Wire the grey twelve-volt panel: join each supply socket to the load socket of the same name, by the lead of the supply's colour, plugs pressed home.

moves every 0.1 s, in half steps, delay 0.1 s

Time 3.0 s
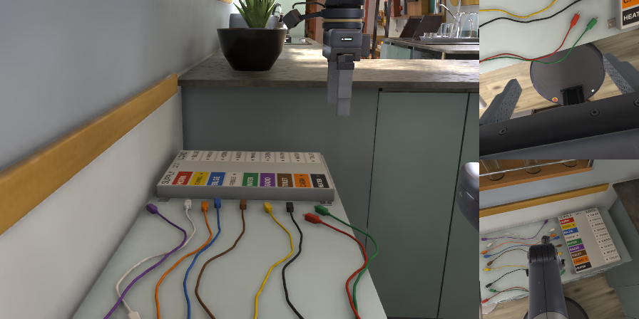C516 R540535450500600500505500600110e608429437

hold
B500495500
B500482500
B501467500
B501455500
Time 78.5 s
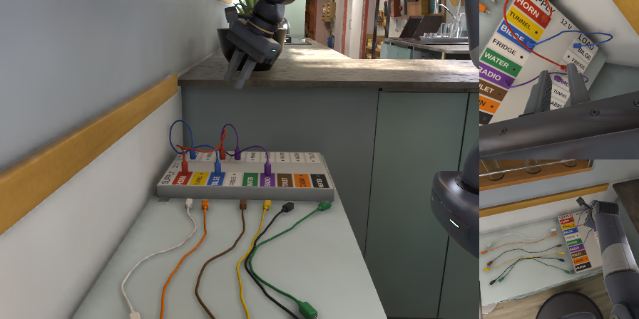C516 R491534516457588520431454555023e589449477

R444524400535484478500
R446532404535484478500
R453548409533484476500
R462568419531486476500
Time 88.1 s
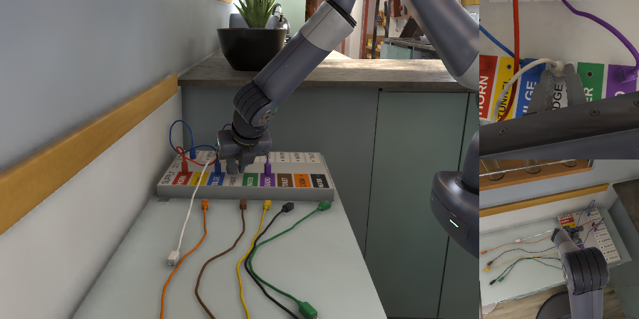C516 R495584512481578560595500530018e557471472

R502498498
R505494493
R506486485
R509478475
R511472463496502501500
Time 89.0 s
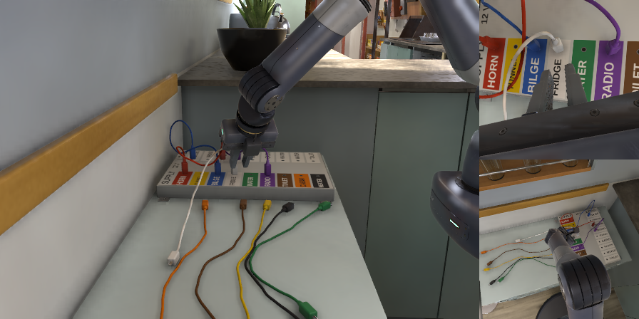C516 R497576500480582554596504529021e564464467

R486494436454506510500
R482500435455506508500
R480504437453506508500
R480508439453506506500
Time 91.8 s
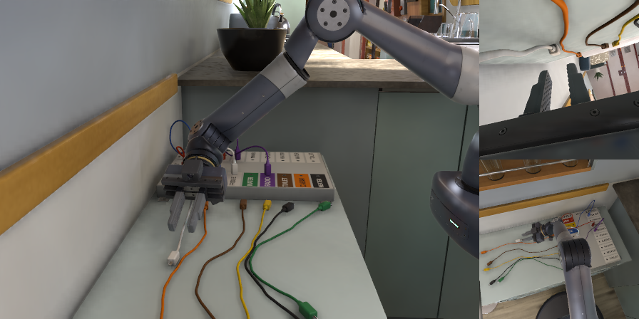C516 R473583431485544411599500484023e541496476

R491518461500496500500
R496524471
R498524484
R501518494
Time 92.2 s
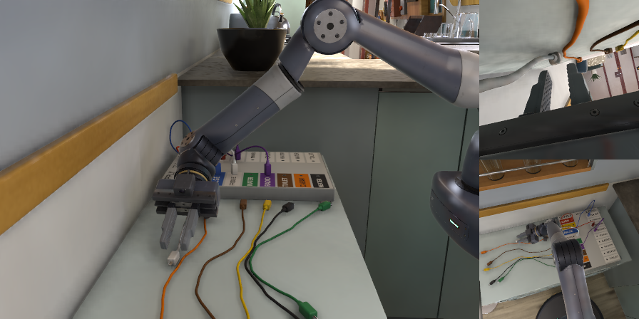C516 R472588423487544411599500486023e538501472

R502512498
hold
hold
R500498502500500500477
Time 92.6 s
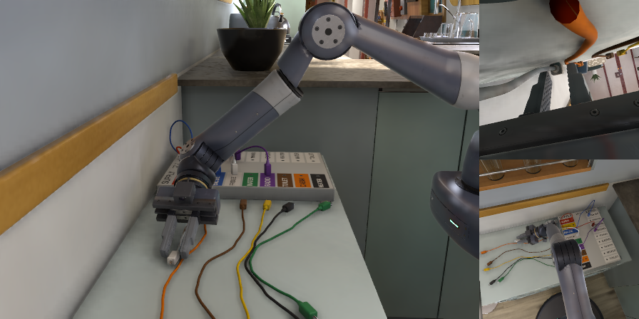C516 R472590422487544411599500486023e538503471

hold
hold
hold
hold
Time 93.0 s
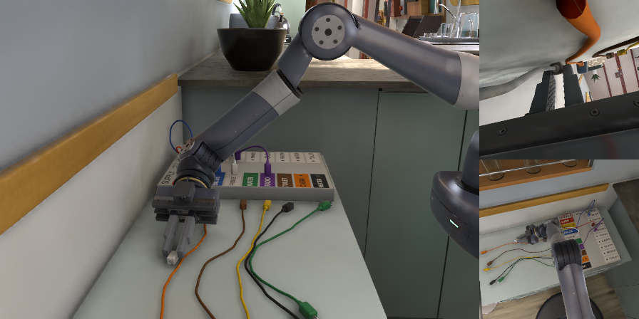C516 R471590423487544411599500486013e538503471

hold
R502486500
R502470500500498502500
R501444506501498506500
R502422516504496513500
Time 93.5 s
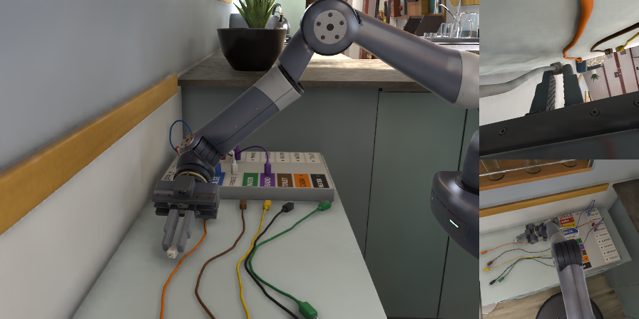C516 R471586423487544411599501487013e538501471

R505408543513488528500
R505404569519482541500
R507408590524480547500
R508416598526478550500
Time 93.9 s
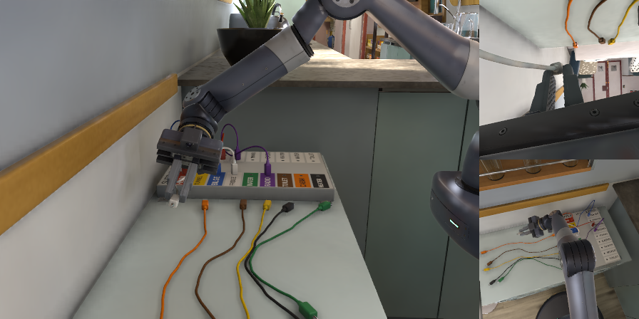C516 R472566434484550415597526497013e546486474

R505422599526474548500
R507426602526472546500
R507430606526472546500
R510432610528472546500
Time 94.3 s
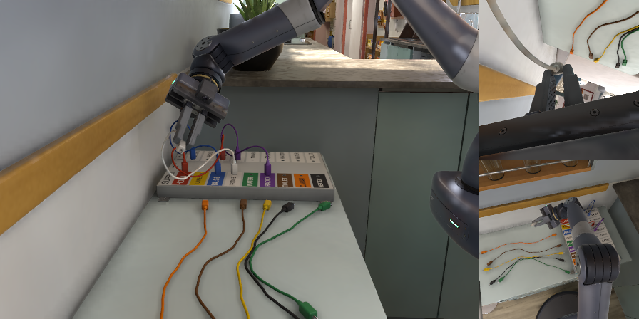C516 R473550456480560422579557523013e555475482

R510440610529470544500
R514444615531468542500
R515454617529468540500
R517460619529466540500
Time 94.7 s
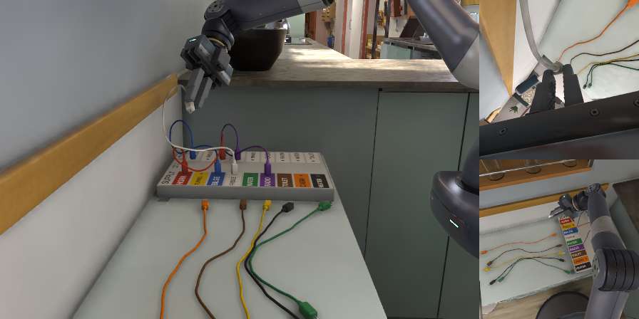C516 R475537481475569432548570553013e563469489

R519468621531464538500
R519474623534464537500
R521484624534464535500
R524492626534462535500
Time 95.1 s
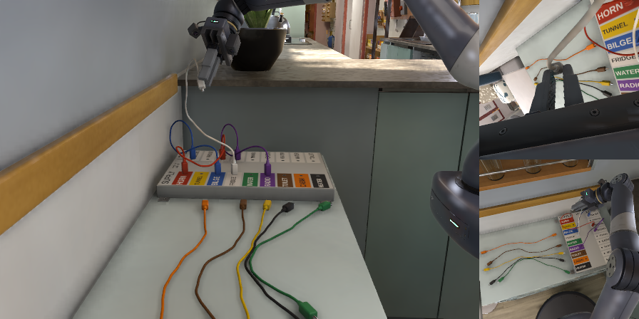C516 R479530508471576442511563577013e567470498

R525500622532460532500
R525508622534460531500
R523522620537458527500
R522538616537456523500
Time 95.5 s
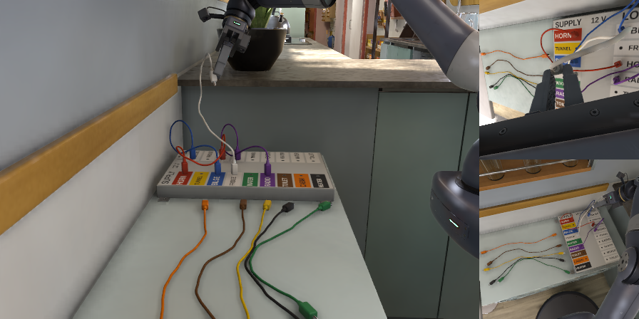C516 R484531536468582453473539588013e568476509

R518568595540456515500
R512594566543456508500
R502612531542462501500
R494622499534472498500
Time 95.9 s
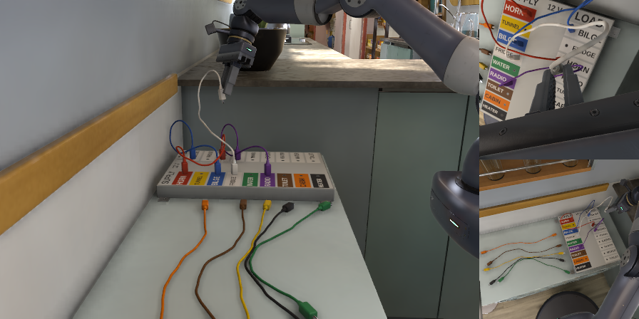C516 R487548555472591469442509581013e566485517

R485618478518484504500
R476604471498494512500
R470576466490500515500
R466552465488500515500
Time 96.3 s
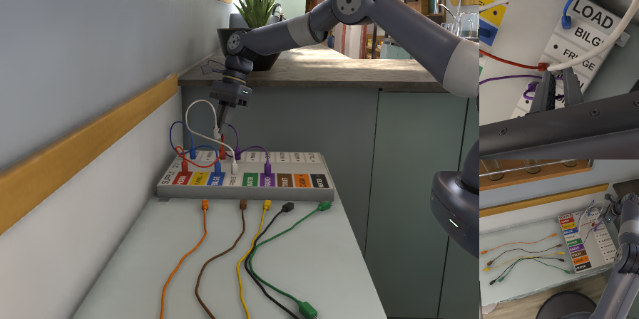C516 R483573551471592474434500575013e562489515

R473528472490500513500
R484516482493502509500
R493504491
hold
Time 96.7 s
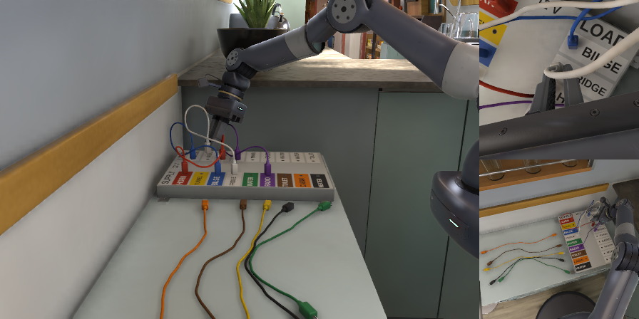C516 R477579546464588469434499575013e560493516

hold
hold
R502502498
R502508498
R502512498
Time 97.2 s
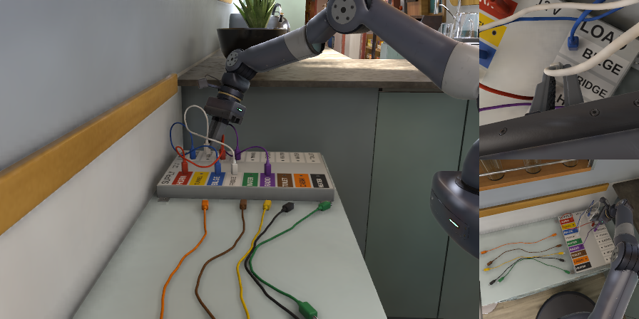C516 R477580545464588469434499575013e560494516

R502512498
R502514500
R502518498
R502514498
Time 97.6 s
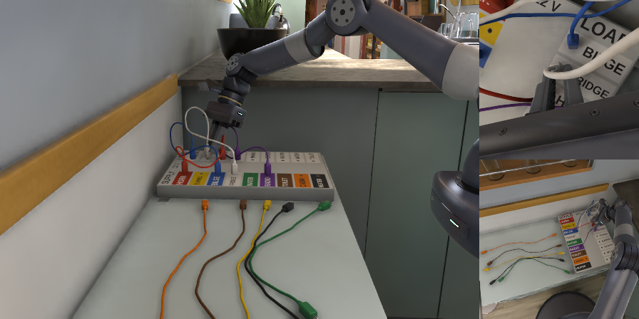C516 R477582545463588469434499575013e559495516

R502510498
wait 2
R502508498
R502510498
R502512498
R502514498500498498500
R502516498
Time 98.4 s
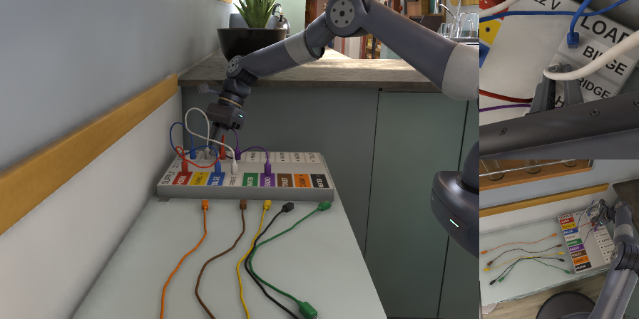C516 R477583545463587469434499575013e559496517

R502514498
R502510498
R502504498
R502500498
R502498498
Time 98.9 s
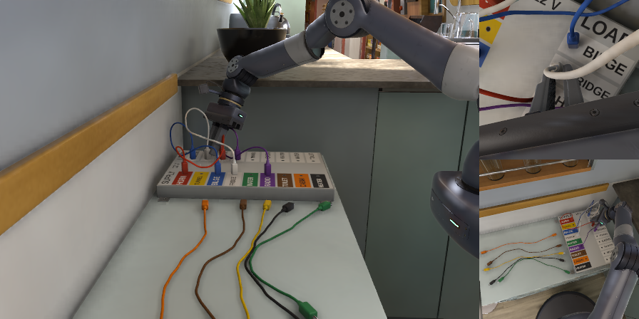C516 R477583546463587468434499575013e559496517

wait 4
R502498498
hold
hold
R500498498500500500510
R500496500500500500505
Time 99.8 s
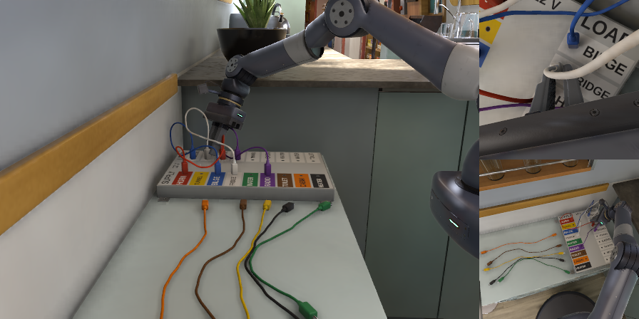C516 R477583545464588469434499575013e559496516

R503488504
R509476507
R518452514
R524432519502500496500
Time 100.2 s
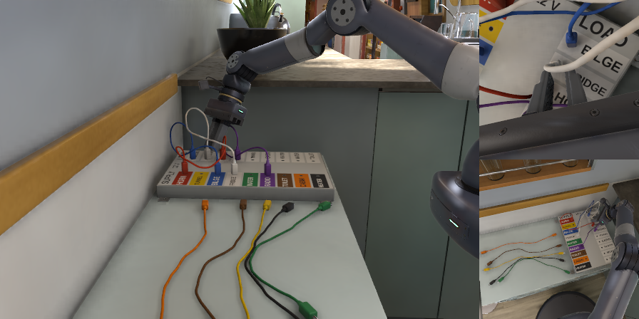C516 R478579547464588469434499575018e560495517

R527410522509500491500
R526394521518498488505
R522386515519494494500
R519384506518492502500
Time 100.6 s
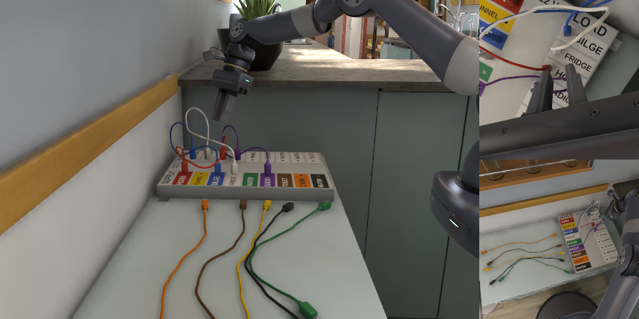C516 R484559551469592476433497574023e564485514

R525394481520490501500
R529410449527490495500
R534434420531490492500
R539458402532490490500
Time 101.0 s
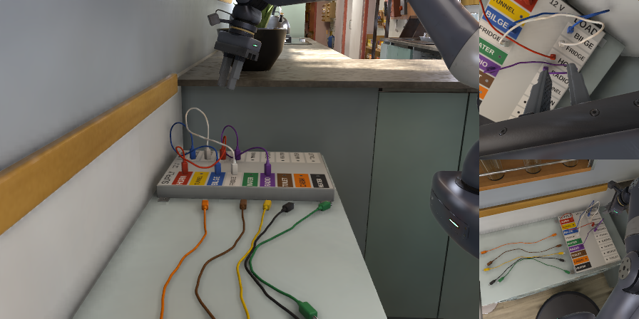C516 R489538545471595491428485567023e572469504

R540478392530488488500
R538490390530488486500
R536498390528490485500
R536502392528490485500
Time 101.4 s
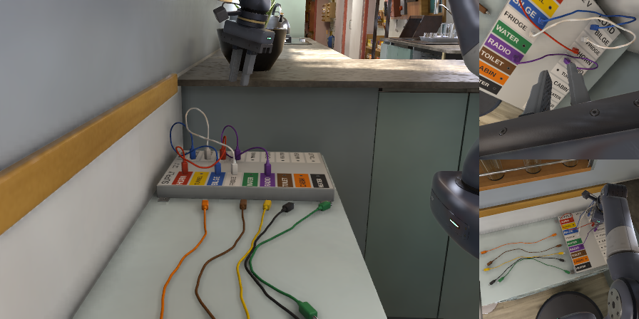C516 R497534521480597511421477556023e582454484

R536510392528490483500
R534520391528490483500
R531532395526490483500
R529542403527490481500
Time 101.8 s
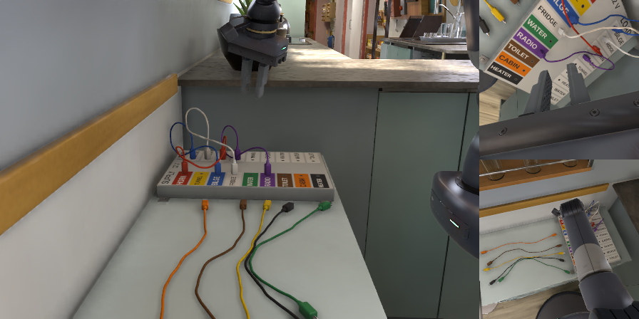C516 R505537497490594532414476545023e588449470

R523562412525490479500
R518580424525490481500
R514596441525492479500
R508602455525492479500
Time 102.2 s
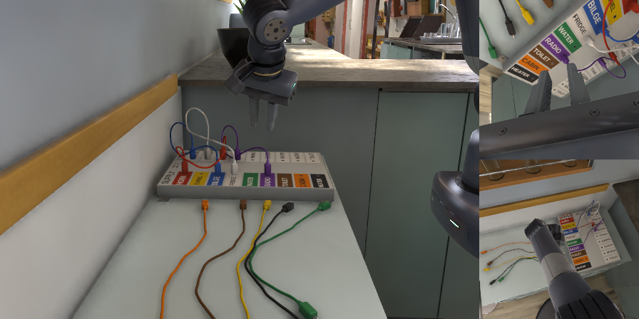C516 R510553479500587550408481534023e580452460

R502602466525492479500
R502596472523492479500
R501582480523494477500
R502562486521494476500
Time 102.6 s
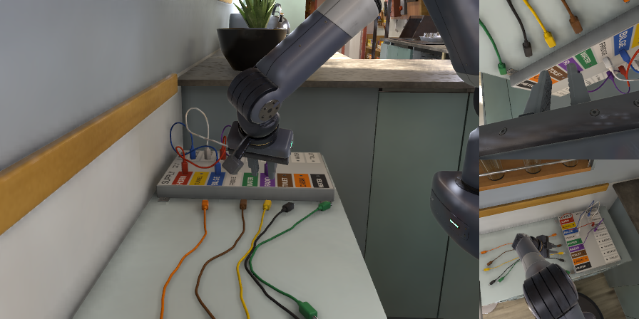C516 R511574471511575566404492526023e562467449

R501542490516496482500
R503524494511498489500
R502510498505498495500
hold
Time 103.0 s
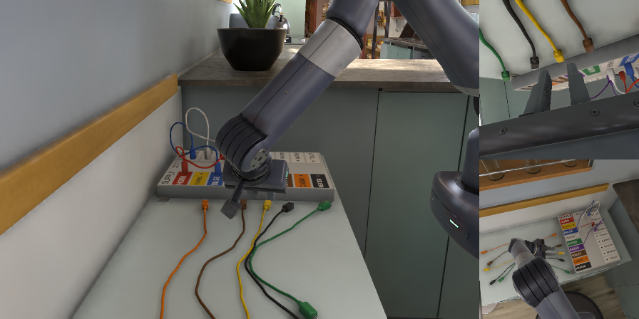C516 R511583469518565574403500523023e552479443

hold
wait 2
R499498504
hold
hold
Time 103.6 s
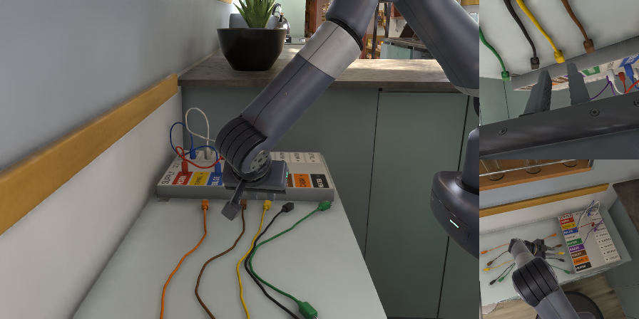C516 R510583469517565574402501522023e552480442

hold
R505500511
R507504523
R511510540
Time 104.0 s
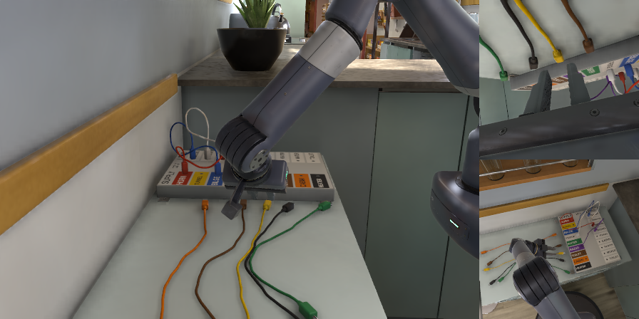C516 R511583471517565574402501522023e552480443

R514518550500502502500
R511526542
R509530527
R504524513
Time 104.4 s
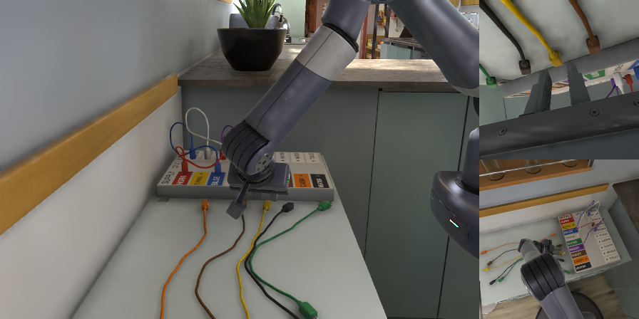C516 R513588480518565574403500523023e550480448

R503516506
hold
R502502500
R502500500500500500477
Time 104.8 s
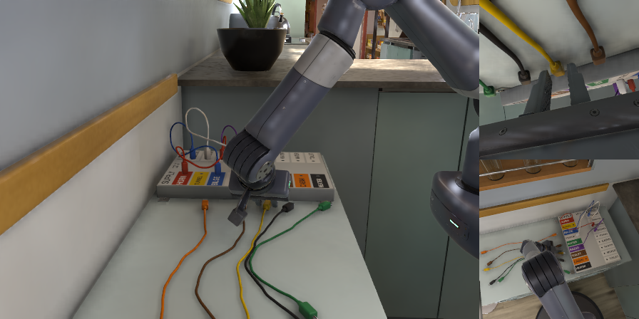C516 R513591481518565574403500523023e549483448

hold
hold
hold
hold
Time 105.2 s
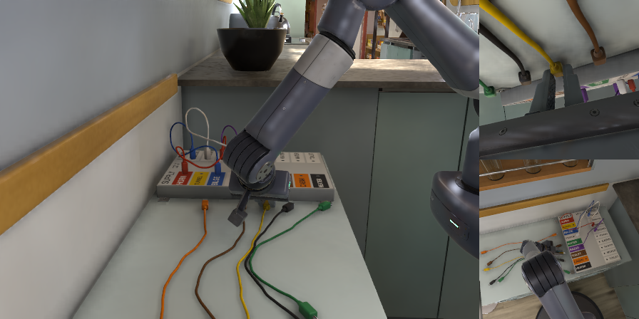C516 R513591481518565574403500523013e549483448

hold
R500494498
R500488498
R501476496
R501466494500502502500
R499458494502510514500
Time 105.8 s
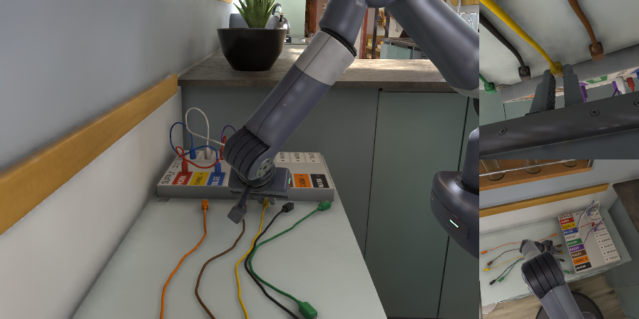C516 R513589480518565574403500523013e550481448

R497454496504520531500
R486454502506534549500
R475460509506546567500
R465474518505552573500
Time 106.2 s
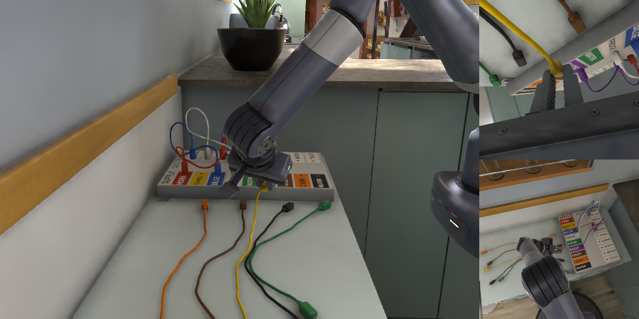C516 R511579479514567573410478537013e555475449

R459484525503554575500
R456492529501556575500
R458498529499556574500
R458502529497556574500
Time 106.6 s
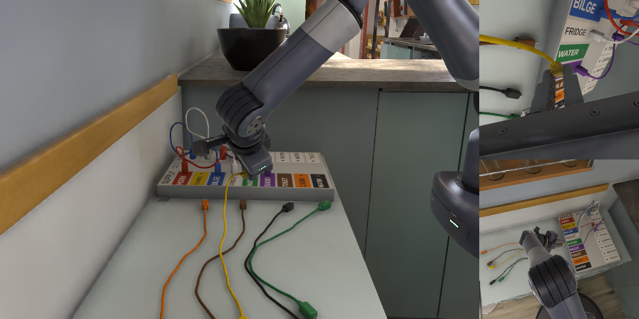C516 R502575484506571570456438565013e556472453

R458504529495558574500
R458504529493558572500
R460504531491558571500
R462504531487558571500
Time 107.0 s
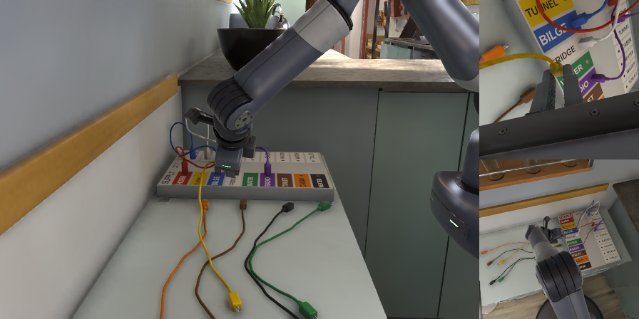C516 R493576490496574567524435572013e554473457

R461504533485560571500
R465504536483560568500
R467504538484560564500
R471502541485548553500
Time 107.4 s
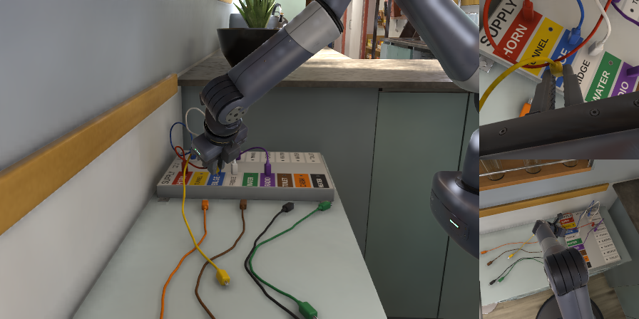C516 R484578497486576563580471553013e553474462

R474504543489532537500
R480504544494516519500
R485504542
R490502535
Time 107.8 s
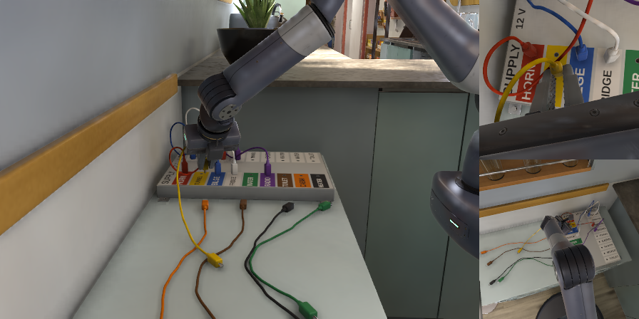C516 R478579507481577561595500530013e552477468

R494502528500500502500
R497502520
R498500514
hold
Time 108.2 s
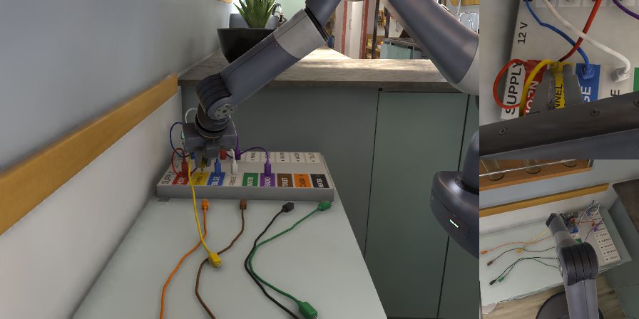C516 R476580513480577560595501530013e551478472

hold
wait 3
R502498498
hold
hold
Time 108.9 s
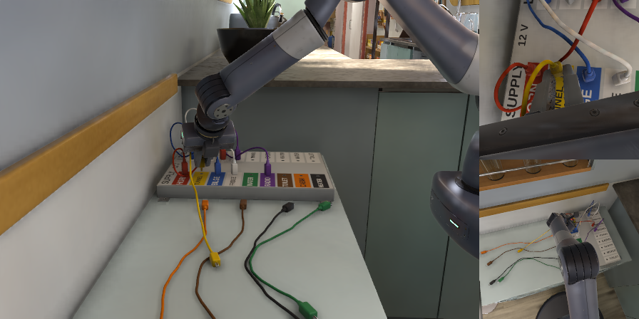C516 R476580513480577561595500530013e550479472

hold
R502504500
R500510500
R500512500
R502512500
